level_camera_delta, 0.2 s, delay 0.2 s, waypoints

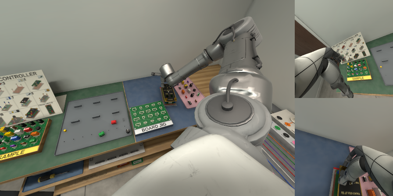R 127 585 664, -2 100 -1, 26 1 97, 5, tips 17 36 122, 19 65 123, 7 48 67, -11 47 60. L -599 226 109, 0 100 0, 63 0 -77, 104, tips 9 10 133, 25 -112 135, 6 -113 135, -11 -113 131. Base. Head -39 48. Camera 643, 0 75 66, 100 0 0

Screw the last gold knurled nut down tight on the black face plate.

R499500499500626498495t501511496i502491495m500500501r499499501 L500500500500500500500 B500500500 E501500
